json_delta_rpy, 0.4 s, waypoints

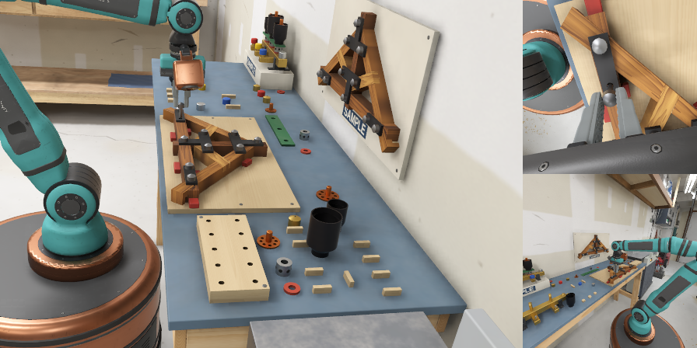R 334 -59 92, 0 0 -100, 98 -22 0, 16. Base. Camera -62 -1352 560, 41 80 -44, 91 -40 10

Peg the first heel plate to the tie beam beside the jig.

{"arm": {"position": {"x": 0.1, "y": -0.4, "z": -16.5}, "rotation": {"roll": 0.2, "pitch": -0.1, "yaw": -0.1}, "grip": 0.00}, "base": {"forward": 0.0, "left": 0.1, "turn_left": 0.0}}
